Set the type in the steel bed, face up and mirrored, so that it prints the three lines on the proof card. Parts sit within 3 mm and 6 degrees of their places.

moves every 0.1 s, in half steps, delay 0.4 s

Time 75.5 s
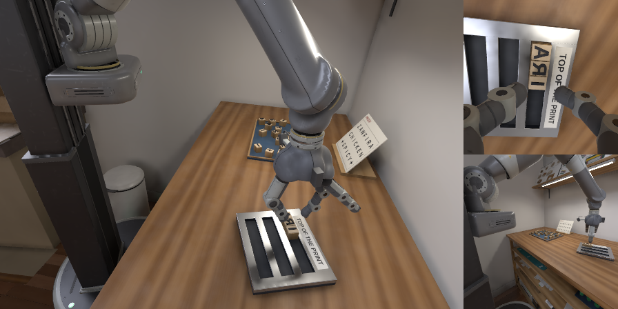C532 R542597356507600501597493523031t500472676i530622660m500526678r470624657e477463399

R512500590499426502500
R514500591500426500500
R515500590500426500500
R512500590502426501500
R514500591502426501500
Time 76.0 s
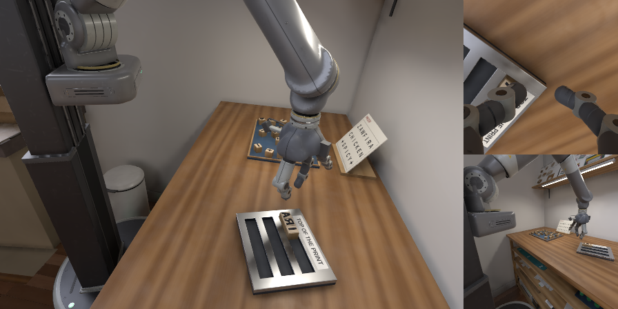C532 R545597378505600505564494576032t500472676i530624658m500526678r470625657e475460403

R515500590500426500500
R514500591500426500500
R512500590500426500500e518506531
R514500591500426500500e519508533
R512500593500426500500
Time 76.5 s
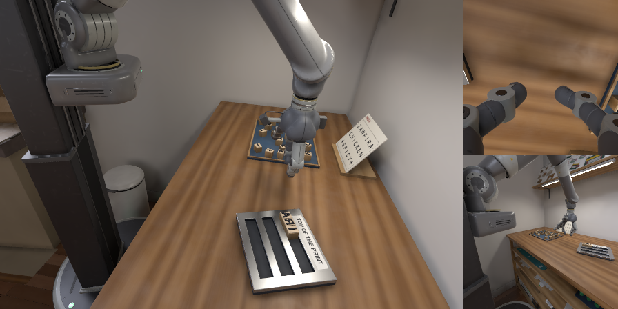C532 R548597404500600506497494600032t500472676i530625657m500526678r470625657e477459408

R512500590500426500500
R512500587500428500500
R512502584500432500500
R509510569500444500500
R508516549501460498500
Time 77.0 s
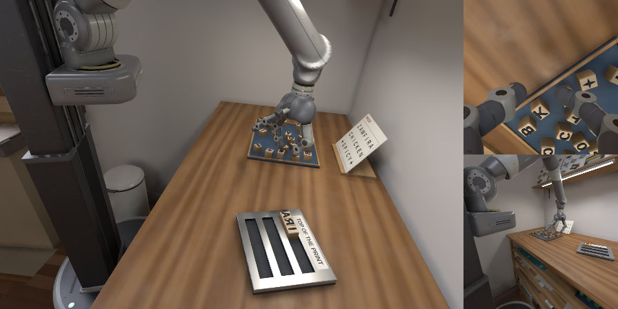C532 R552597429496600504431494572032t500472676i530625657m500526678r470625657e482461415

R503522527501478498500
R502522510
R500518503500498500500
R500510500
hold
